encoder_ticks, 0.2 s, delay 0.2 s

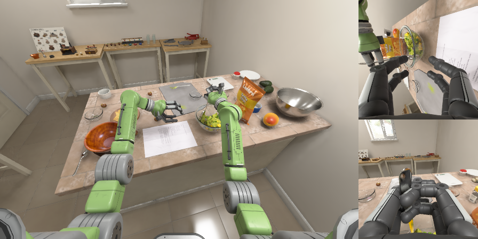R joints 2 5 46 67 32 -43 84, 782 -176 231, 98 17 -11, 17 -99 -1, 0, tips 20 21 119, 18 -13 85, -18 -18 90, -18 13 117. L joints 2 20 57 31 93 -111 -34, 658 9 150, 18 -83 -53, -11 52 -85, 42, tips 19 29 147, 18 -29 147, -18 -29 147, -18 29 147. Torso joints 710. Base. Head 0 45. Camera 115 -2 650, 71 0 -71, 0 -100 0
2076,2109,2577,2813,2408,1554,3005,0,20,21,119,18,-13,85,-18,-18,90,-18,13,117,2074,2279,2693,2399,3105,780,1665,42,19,29,147,18,-29,147,-18,-29,147,-18,29,147,710,0,0,2048,2048,2557

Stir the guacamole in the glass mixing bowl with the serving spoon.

2112,2074,2590,2840,2435,1499,2955,0,20,32,106,18,-20,83,-18,-25,88,-18,21,106,2073,2278,2693,2399,3105,780,1665,42,19,28,147,18,-29,147,-18,-29,147,-18,28,147,710,0,0,2048,2049,2557
